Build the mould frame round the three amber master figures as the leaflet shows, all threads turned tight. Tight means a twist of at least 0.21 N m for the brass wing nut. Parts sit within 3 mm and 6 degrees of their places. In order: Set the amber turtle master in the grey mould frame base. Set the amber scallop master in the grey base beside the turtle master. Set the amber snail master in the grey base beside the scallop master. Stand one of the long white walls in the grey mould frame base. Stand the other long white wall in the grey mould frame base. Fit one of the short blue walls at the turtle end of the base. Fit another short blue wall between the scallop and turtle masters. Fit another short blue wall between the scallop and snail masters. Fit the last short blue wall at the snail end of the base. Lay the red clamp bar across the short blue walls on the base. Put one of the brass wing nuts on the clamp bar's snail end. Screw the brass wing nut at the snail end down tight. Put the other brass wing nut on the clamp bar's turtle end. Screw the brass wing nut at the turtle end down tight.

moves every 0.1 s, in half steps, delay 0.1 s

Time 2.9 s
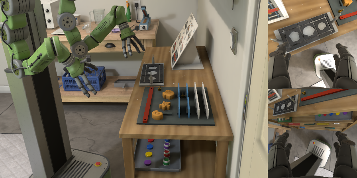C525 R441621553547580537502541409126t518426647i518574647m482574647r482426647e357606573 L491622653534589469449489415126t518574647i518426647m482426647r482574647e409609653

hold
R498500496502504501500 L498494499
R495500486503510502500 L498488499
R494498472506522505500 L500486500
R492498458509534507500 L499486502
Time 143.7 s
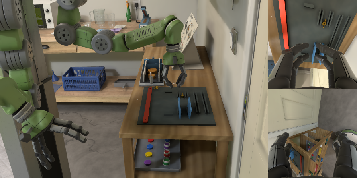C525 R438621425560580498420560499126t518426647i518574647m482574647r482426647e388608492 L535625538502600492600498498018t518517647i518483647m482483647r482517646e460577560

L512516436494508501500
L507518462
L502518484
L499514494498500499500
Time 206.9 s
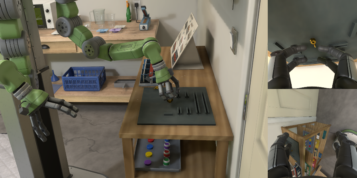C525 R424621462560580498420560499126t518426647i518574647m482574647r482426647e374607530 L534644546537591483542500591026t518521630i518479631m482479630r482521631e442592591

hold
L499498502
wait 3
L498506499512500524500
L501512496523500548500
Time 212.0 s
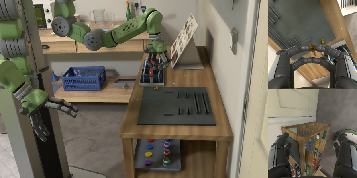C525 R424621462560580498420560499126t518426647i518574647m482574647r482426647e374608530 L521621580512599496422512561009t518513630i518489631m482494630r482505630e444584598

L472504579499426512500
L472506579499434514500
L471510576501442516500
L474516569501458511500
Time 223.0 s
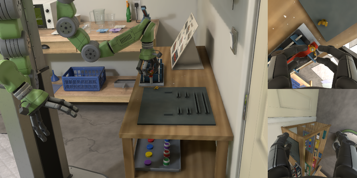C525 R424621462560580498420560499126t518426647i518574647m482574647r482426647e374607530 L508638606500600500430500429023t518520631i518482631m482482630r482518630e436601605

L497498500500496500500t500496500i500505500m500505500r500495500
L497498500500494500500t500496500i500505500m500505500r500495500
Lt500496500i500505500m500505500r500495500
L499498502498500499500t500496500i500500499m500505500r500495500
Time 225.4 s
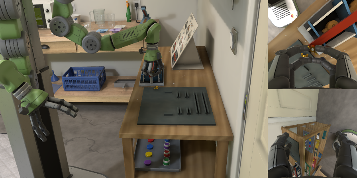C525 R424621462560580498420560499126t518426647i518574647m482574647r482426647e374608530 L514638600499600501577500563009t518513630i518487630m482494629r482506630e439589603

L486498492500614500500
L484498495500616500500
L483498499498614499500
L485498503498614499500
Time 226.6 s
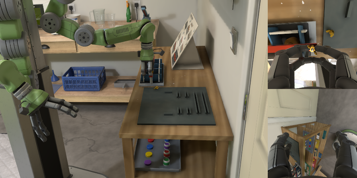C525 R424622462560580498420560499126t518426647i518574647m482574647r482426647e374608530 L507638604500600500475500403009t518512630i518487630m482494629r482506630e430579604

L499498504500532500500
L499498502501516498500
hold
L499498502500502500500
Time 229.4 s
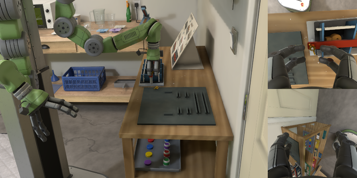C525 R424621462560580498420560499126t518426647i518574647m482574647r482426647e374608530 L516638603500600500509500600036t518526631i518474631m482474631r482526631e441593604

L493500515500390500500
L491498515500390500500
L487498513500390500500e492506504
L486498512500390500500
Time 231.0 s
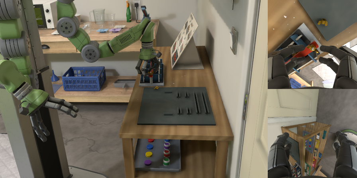C525 R424621462560580498420560499126t518426647i518574647m482574647r482426647e374607530 L508638606501600500428500430036t518526631i518474631m482474631r482526631e435601605

L497498500500498500500t500497500i500503500m500503500r500497500
L496498499500496500500t500495500i500505500m500505500r500495500
L497500498500496500500i500505500m500505500r500495500
L498500499500496500500t500497500i500505500m500505500r500495500
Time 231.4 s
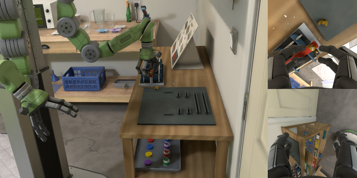C525 R424621462560580498420560499126t518426647i518574647m482574647r482426647e374607530 L508638606500600500430500429030t518522631i518477631m482477631r482523631e435601605

L498498499500496500500t500498500i500505500m500505500r500495500
L498498499500494500500i500505500m500505500r500495500
L497500500500494500500t500497500i500505500m500505500r500495500
L497500500500496500500t500497500i500500499m500505500r500495500
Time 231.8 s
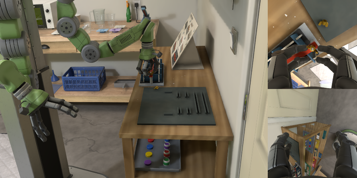C525 R424621462560580498420560499126t518426647i518574647m482574647r482426647e374607530 L508638606500600500433500426022t518520631i518482631m482483631r482517631e436601605

L497498500500496500500t500496500i500499500m500505500r500495500
L498498499500496500500t500496500m500505500r500495500
L498500499500500500500t500496500m500505500r500495500
L497500500500506500500t500496500m500505500r500495500
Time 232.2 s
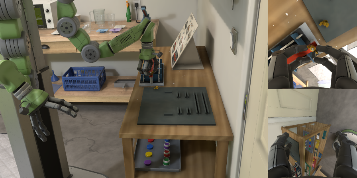C525 R424621462560580498420560499126t518426647i518574647m482574647r482426647e374607530 L508638606500600500435500424018t518515631i518481631m482488631r482512631e436601605

L500498503500518500500t500496500m500505500r500495500
L502498504500530500500t500501500m500505500r500495500
L505498506500550500500t500498498i500505498m500503498r500497498
L507500508500572500500t500494495i500512494m500508494r500492494
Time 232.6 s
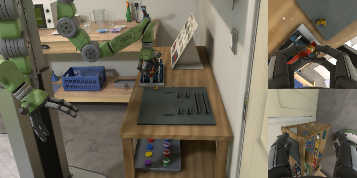C525 R424621462560580498420560499126t518426647i518574647m482574647r482426647e374607530 L509638606500600500422500437018t518514632i518480631m482493631r482507631e436601605

L511500506500592500500t500489493i500517491m500513490r500487490
L515498504500606500500i500516491m500513490r500486490
L516496499498614499500t501489494i500513494m500514491r500485491
L515496497498614499500
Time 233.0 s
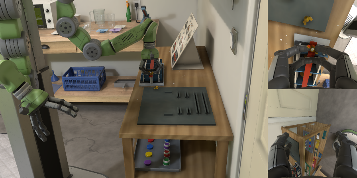C525 R424621462560580498420560499126t518426647i518574647m482574647r482426647e374607530 L511638607500600500400500504010t518512630i518486628m482495629r482505629e438599605

L515496491500614500500
L513496487500614500500
L509496485500614500500t499489493
Re500502500 L506498482500616500500e501478496
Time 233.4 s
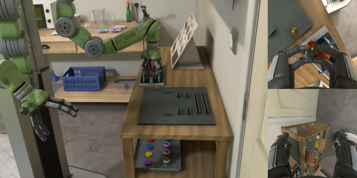C525 R424621462560580498420560499126t518426647i518574647m482574647r482426647e374607530 L515638606499600500439500579010t519512630i518486629m482494629r482505629e440595605

L502498481498616499500
L499496482498614499500
L495496481500614500500
L492496481500614500500
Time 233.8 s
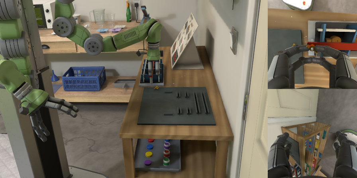C525 R424621462560580498420560499126t518426647i518574647m482574647r482426647e374608530 L516638602500600500521500598010t518511630i518486630m482494629r482505629e440592604

L487498485500614500500
L485498486500614500500
L483498489500614500500
L479496494498614499500
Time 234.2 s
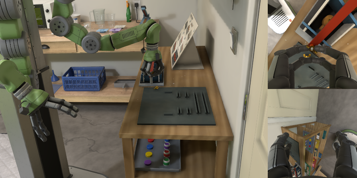C525 R424621462560580498420560499126t518426647i518574647m482574647r482426647e374608530 L514638599500600500588500547009t518511630i518486630m482494629r482505629e438589603

L478498498500614500500
L480498502500614500500
L481496505500614500500
L483498509500616500500
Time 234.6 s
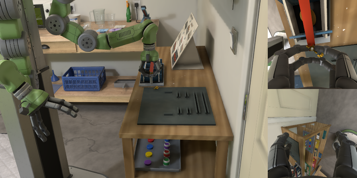C525 R424621462560580498420560499126t518426647i518574647m482574647r482426647e374608530 L510638599500600500593500463009t518511630i518486630m482494629r482505629e434586603

L485498513500616500500
Re500502500 L488498516500614500500e488476503
L492498517500614500500
L497496518500612500500
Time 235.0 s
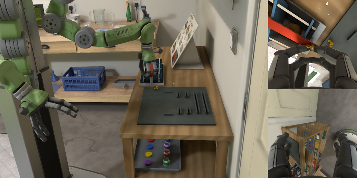C525 R424622462560580498420560499126t518426647i518574647m482574647r482426647e374608530 L507638601500600500532500405009t518511630i518486630m482494629r482505629e431582604

L499496517498598499500
L502498514498578499500e500498503
L503498510501554498500e502502501
L501496506501532498500e503500500
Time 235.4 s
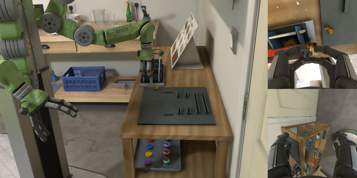C525 R424622462560580498420560499126t518426647i518574647m482574647r482426647e374608530 L507638604500600500465499406009t518511630i518486630m482494629r482505629e430579604

L500496503500514500500
L500496503500506500500t501491494i500511495m500512493r500488493
Lt501492495i500509496m500511494r500490494
Lt500491494i500511495m500512493r500488493
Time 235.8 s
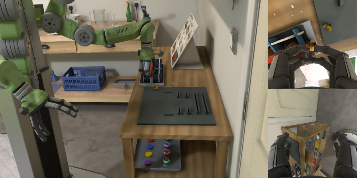C525 R424621462560580498420560499126t518426647i518574647m482574647r482426647e374608530 L507638605500600500455500411010t518511630i518486630m482494629r482505629e430579604

Lt500490493i500512493m500513492r500487491
L502498501i500513493m500514491r500486491
Lt500492495i500510495m500511494r500489494
L500496500498494499500t500497498i500504499m500504498r500496498
L500496500498488499500t500501500i500499500m500499500r500501500
L500498497500474500500t500501500i500499500
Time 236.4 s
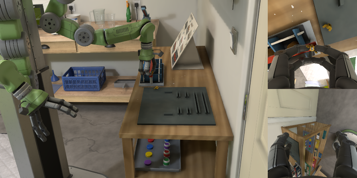C525 R424621462560580498420560499126t518426647i518574647m482574647r482426647e374608530 L507638605500600500456500410010t519512631i518486630m482494629r482505630e430579604

L499498494500458500500t500501499i500498499m500498499r500502499
L499498492500436500500t500502499i500497500m500498500r500502500
L499498489500416500500t500505499i500494500m500493500r500507500
L500500487500406500500t500511500i500489501m500486501r500515501
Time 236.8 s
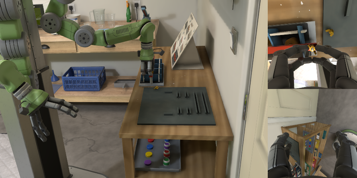C525 R424621462560580498420560499126t518426647i518574647m482574647r482426647e374608530 L507638603500600500486500401014t519514630i518484630m482492629r482508630e430581604

L503500487498400499500t500512502i500488501m500484501r500517501
L504500488500398500500t500508502i500492500
L506498489500398500500i500498500
L509498489500400500500i500502500m500497500
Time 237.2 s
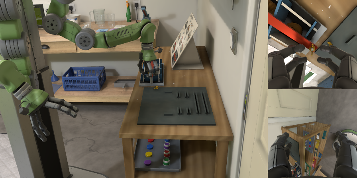C525 R424621462560580498420560499126t518426647i518574647m482574647r482426647e374608530 L508638601500600500557500418038t519526632i518472631m482477630r482523631e432584604

L511500493500400500500t500499499i500502500
L514500495500398500500
L512498497500398500500
L512498501500398500500t500500499
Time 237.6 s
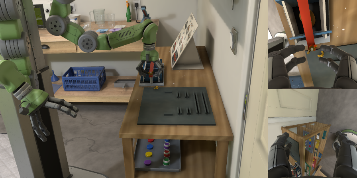C525 R424621462560580498420560499126t518426647i518574647m482574647r482426647e374608530 L511638599500600500598500481036t519526631i518474631m482474631r482526631e435588603

L512498504501400498500
L512498507500398500500
L511498509500402500500
L508500509500412500500
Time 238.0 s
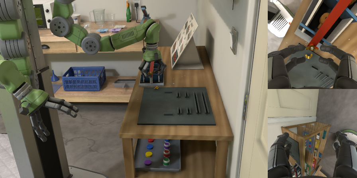C525 R424621462560580498420560499126t518426647i518574647m482574647r482426647e374608530 L514638599500600501584500554036t519526631i518474631m482474631r482526631e439590603

L504500508500428500500
L501498508500450500500
L501498506501470498500
L499500502500484500500
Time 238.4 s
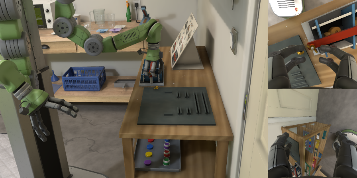C525 R424621462560580498420560499126t518426647i518574647m482574647r482426647e374608530 L516638601499600500543500590036t519526630i518474631m482474631r482526631e441592604

L497498500500492500500
hold
hold
hold
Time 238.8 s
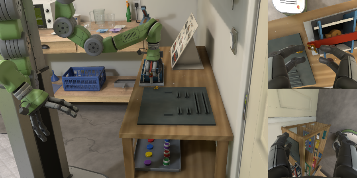C525 R424621462560580498420560499126t518426647i518574647m482574647r482426647e374608530 L516638601500600501536500593036t519526630i518474631m482474631r482526631e441593604

L499500502500498500500t500495500i500505500m500505500r500495500
L499500502498496499500
L497500500498496499500i500505500m500505500r500495500
L496498502500496500500t500498500i500505500m500505500r500495500
L496498502500494500500t500498500i500505500m500505500r500495500
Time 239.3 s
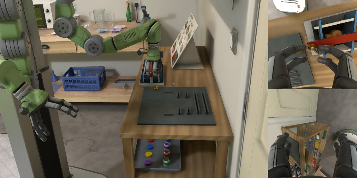C525 R424621462560580498420560499126t518426647i518574647m482574647r482426647e374608530 L516638601500600500534500594027t519521630i518478631m482479630r482522631e441593604

Lt500498500i500505500m500505500r500495500
L497500500498496499500t500497500i500505500m500505500r500495500
L497500500498494499500t500496500i500505500m500505500r500495500
L497500500500494500500t500496500i500505500m500505500r500495500
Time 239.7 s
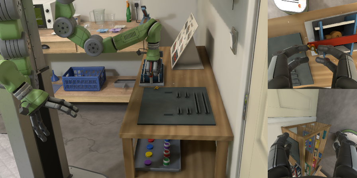C525 R424621462560580498420560499126t518426647i518574647m482574647r482426647e374608530 L515638602500600500530500595020t519519631i518484631m482484630r482516631e440593604

L499498502500496500500t500496500i500505500m500505500r500495500
L499498502500500500500t500496500i500500499m500505500r500495500
L497500500500506500500t500496500m500505500r500495500
L497500498500518500500t500501500i500500499m500505500r500494500
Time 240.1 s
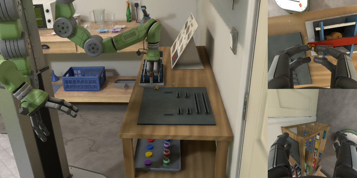C525 R424621462560580498420560499126t518426647i518574647m482574647r482426647e374608530 L515638602500600500528500596012t519515631i518487632m482490631r482510631e440593604

L495498496500532500500t500500499m500500499r500499499
L493498492500550500500t500496497i500508496m500505496r500495496
L492498491500570500500t500491495i500513493m500510493r500490492
L489498491500586500500t500493497i500510495m500508496r500493495
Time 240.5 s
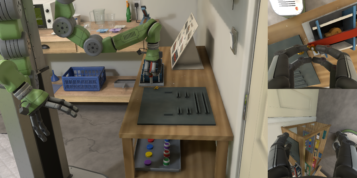C525 R424621462560580498420560499126t518426647i518574647m482574647r482426647e374608530 L515638601500600500550500587013t519514630i518486631m482493630r482507630e440592604

L486498492500596500500t500493496i500510494m500508495r500492495
L485498493498600499500t500492496i500512494m500509495r500491495
Re500498500 L484498498498602499500t500491495i500513493m500510494r500489493e483482499
L483498499500602500500t499490494i500515491m500512492r500488492e482482501
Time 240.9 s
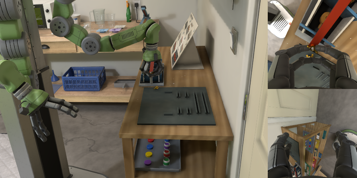C525 R424621462560580498420560499126t518426647i518574647m482574647r482426647e374608530 L513638599500600500594500534010t519513630i518487630m482495628r482506629e437590603

Re499496502 L483498502500602500500i500516491r500487492e484484501
Re500502500 L484498505500600500500e483484502
L484498508500600500500
L487498510500600500500
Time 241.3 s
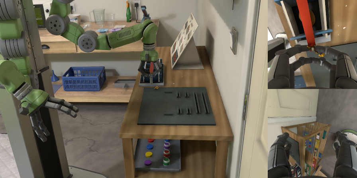C525 R424622462560580498420560499126t518426647i518574647m482574647r482426647e374608530 L509638599499600500591500459009t518513630i518487630m482495628r482505629e433586603

L489498511500602500500
L492498514500602500500
L493498515498602499500
L496498515498602499500
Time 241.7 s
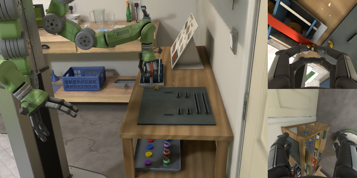C525 R424621462560580498420560499126t518426647i518574647m482574647r482426647e374608530 L507638601499600500537501407009t518513630i518487630m482495628r482505629e431583604

L499498514500600500500
L501498511500588500500
L503498510500576500500
L502498507500554500500
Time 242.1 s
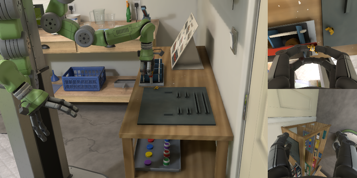C525 R424621462560580498420560499126t518426647i518574647m482574647r482426647e374608530 L507638604499600500466500406010t518513630i518487630m482495628r482505629e430580604

L500498503500532500500
L499498502500516500500t501493496i499511494m500508496r500492495
Lt501495497i499509495m500506497r500493496
Lt501493496i499511494m500508496r500492495
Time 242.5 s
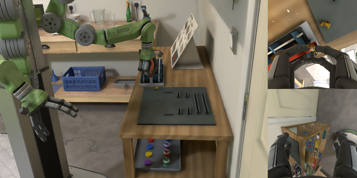C525 R424621462560580498420560499126t518426647i518574647m482574647r482426647e374608530 L508638606499600500441500419010t518513630i518487630m482495628r482505629e431579605

Lt500494497i499510495m500506497r500493496
Lt500493496i499511494m500508495r500492495
Lt500492495i499513493m500509494r500490494
Lt500494496i499511494m500508495r500492495
L498498499501498498500t500498499i500504499m500503499r500497499
L497498498501490498500t500501500i500499500m500499500r500501500
L496498495498476499500t500501500
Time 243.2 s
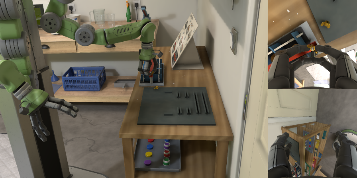C525 R424621462560580498420560499126t518426647i518574647m482574647r482426647e374608530 L508638605500600501442500418011t519513630i518487631m482494629r482506630e431579605

L495498494498458499500t500502500i500498500m500498500r500502500
L496498492500436500500t500503500i500498500m500498500r500502500
L496500489500416500500t500506500i500495499m500493500r500507500
L498500486501400498500t500510500i500489499m500486501r500515500
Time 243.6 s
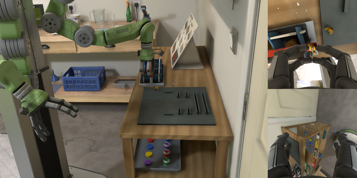C525 R424621462560580498420560499126t518426647i518574647m482574647r482426647e374608530 L507638604500600500478500403016t519516631i518484631m482492629r482508630e430580604

L499498484501390498500t500510500i500489500m500484501r500516501
L502498484500386500500t500506500i500493500m500487501
L508498486500386500500i500498500r500507501
L511500489500386500500
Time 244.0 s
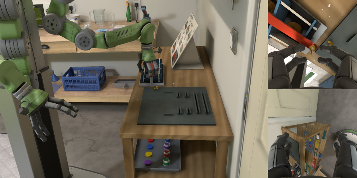C525 R424621462560580498420560499126t518426647i518574647m482574647r482426647e374608530 L508638600500600501557501418036t519526631i518474631m482476630r482524630e431584604

L512500491500386500500
L514498495500386500500
L514498498498386499500
L514500501500386500500
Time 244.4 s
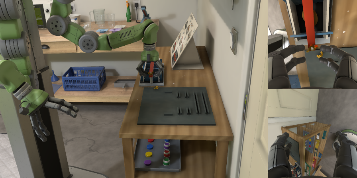C525 R424621462560580498420560499126t518426647i518574647m482574647r482426647e374608530 L511638598499600501599501490036t519526631i518474631m482474630r482526631e435588603

L514498505500386500500
L513498510500386500500
L511500511500386500500
L507498513500386500500
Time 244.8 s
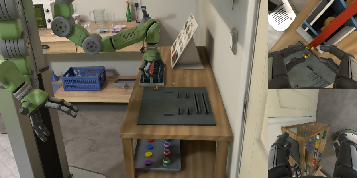C525 R424621462560580498420560499126t518426647i518574647m482574647r482426647e374608530 L514638600499600500572501569036t519526631i518474631m482474630r482526631e439591603

L503498515500386500500e506506505
L501498516500386500500
L499498517501386498500
L495500516501386498500
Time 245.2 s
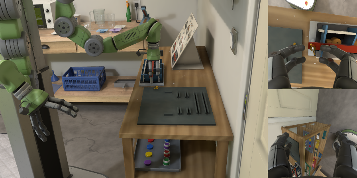C525 R424621462560580498420560499126t518426647i518574647m482574647r482426647e374608530 L515638603500600499494501600036t519526631i518474631m482474630r482526631e441593604

L491500515500386500500
L489498514500386500500
L486498512500386500500
L484498508500386500500
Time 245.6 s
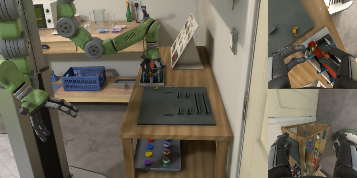C525 R424621462560580498420560499126t518426647i518574647m482574647r482426647e374608530 L514638606500600500419500559036t519526631i518474631m482474630r482526631e440597605

L481500505500386500500
L482500501500386500500
L482498497500390500500e487506500
L485498496500406500500e490504500
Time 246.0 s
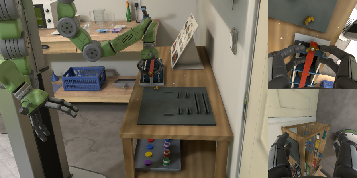C525 R424621462560580498420560499126t518426647i518574647m482574647r482426647e374608530 L510638607501600500403500477036t519526631i518474631m482474630r482526631e438600605

L488500496500426500500e491504498
L491500495500448500500
L494498498500468500500
L496500499500484500500
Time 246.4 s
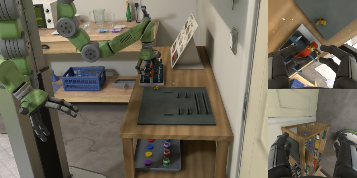C525 R424621462560580498420560499126t518426647i518574647m482574647r482426647e374608530 L508638606500600500426500433036t519526631i518474631m482474630r482526631e436601605

L497500500500494500500
hold
hold
L498498499500498500500t500494500i500505500m500505500r500495500
L498498499500496500500
